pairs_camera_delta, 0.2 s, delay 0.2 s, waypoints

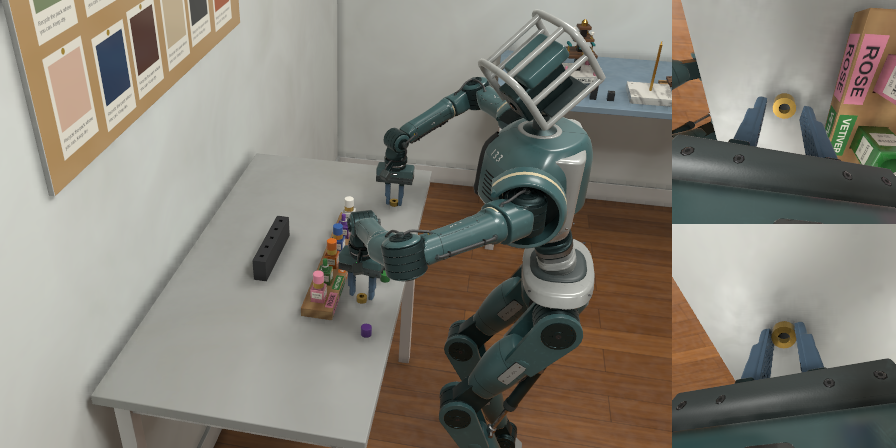R 181 -73 2332, 1 84 54, -98 -11 19, 26. L 67 175 1921, 1 85 53, -92 -20 33, 41. Base. Camera 1208, 0 -84 -54

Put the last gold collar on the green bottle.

R: position x=+1 y=+1 z=+0 rotation rx=-0.1 ry=+0.9 rz=+0.3 grip=-26 | L: position x=+0 y=+10 z=+6 rotation rx=+0.1 ry=+0.0 rz=+0.0 grip=-38 | base forward=+0 left=+0 turn_left=+0.0
